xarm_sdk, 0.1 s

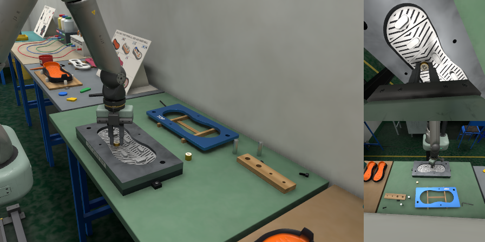R 413 9 49, 0 0 -100, 84 -54 0, 20. Base. Camera 47 -823 538, 55 72 -42, 80 -59 4
arm.set_servo_cartesian([413.2, 8.5, 48.9, -179.8, 0.1, 57.5])
arm.set_gripper_position(158)
base.move(0.0, 0.0, 0.0)

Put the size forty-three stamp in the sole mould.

arm.set_servo_cartesian([412.6, 7.7, 48.9, -179.8, 0.1, 57.5])
arm.set_gripper_position(274)
base.move(0.0, -0.2, 0.0)
